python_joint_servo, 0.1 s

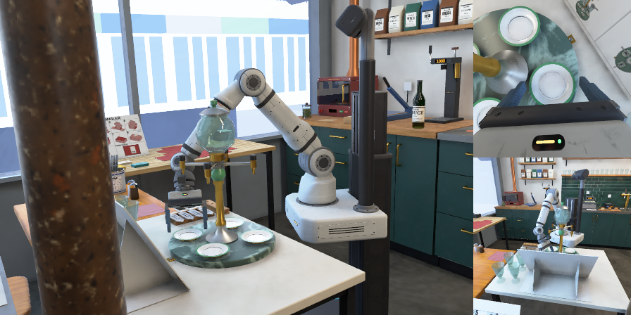R joints -11 34 108 46 43 -118, 562 207 57, -2 50 -87, 100 5 1, 110. Torso joints 399. Base. Camera 496 1560 557, -8 -98 -20, -99 9 -5
arm.servo_j([-0.186, 0.599, 1.878, 0.806, 0.758, -2.063])
arm.gripper.move(0.110)
torso.move(0.399)
base.move(0.000, 0.000, 0.000)

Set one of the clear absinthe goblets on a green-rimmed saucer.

arm.servo_j([-0.145, 0.557, 1.825, 0.756, 0.845, -1.990])
arm.gripper.move(0.100)
